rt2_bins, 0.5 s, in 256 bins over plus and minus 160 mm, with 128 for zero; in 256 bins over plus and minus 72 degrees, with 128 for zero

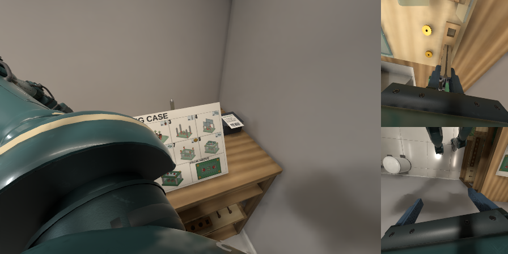R 329 -126 383, 0 0 -100, 0 100 0, 110. L -15 756 127, 31 -10 -94, 31 95 0, 20. Base. Head 53 38. Camera 81 68 539, 47 62 -62, 80 -61 0

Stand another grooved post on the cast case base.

0 128 128 128 128 128 128 0 128 128 142 128 128 128 255 128 128 128 128 128
